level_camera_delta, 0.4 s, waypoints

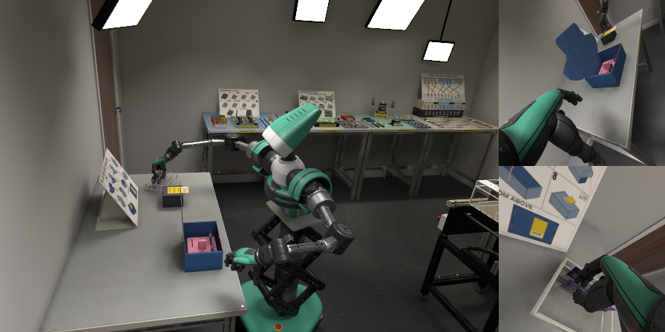R -476 924 1907, 0 100 0, -99 0 17, 14, tips 15 32 125, 24 61 126, 6 61 125, -10 40 66, -22 39 60. L 31 822 975, -16 98 12, 80 20 -56, 96, tips 15 12 123, 23 -106 124, 6 -106 125, -10 -40 66, -21 -39 60. Base. Camera 1845, 3 40 92, 100 -7 0

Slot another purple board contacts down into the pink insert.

R500500500500499500486t500508500i499488499m500492500r500500500l500500500 L499501500500500500500t500500500i500500500m500500500r500500501l501500500 B500500500
